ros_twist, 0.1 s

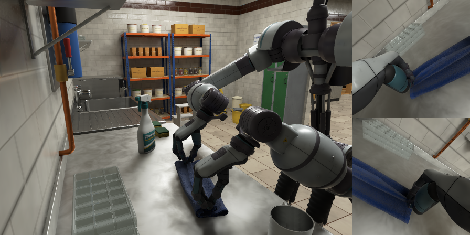R 586 -69 40, 1 0 -100, 98 -22 1, 1, tips 22 43 151, 30 64 155, 6 64 153. L 635 199 39, 0 0 -100, -98 22 0, 0, tips 21 -55 150, 29 -68 154, 6 -67 152. Camera 924 668 425, -36 -90 -26, -93 38 -2

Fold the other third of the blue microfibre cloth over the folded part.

right_twist: {linear: {x: -0.045, y: 0.009, z: 0.003}, angular: {x: 0.00, y: 0.00, z: 0.00}}
right_gripper: {position: 0.057}
right_thumb: {thumb_x: 0.003, thumb_y: -0.055, thumb_z: -0.002}
right_index: {index_x: -0.003, index_y: 0.042, index_z: -0.004}
right_middle: {middle_x: -0.001, middle_y: 0.033, middle_z: -0.010}
left_twist: {linear: {x: -0.043, y: 0.008, z: 0.002}, angular: {x: 0.00, y: 0.00, z: 0.00}}
left_gripper: {position: 0.031}
left_thumb: {thumb_x: 0.000, thumb_y: 0.040, thumb_z: 0.002}
left_index: {index_x: 0.006, index_y: -0.039, index_z: 0.003}
left_middle: {middle_x: -0.001, middle_y: -0.024, middle_z: 0.005}
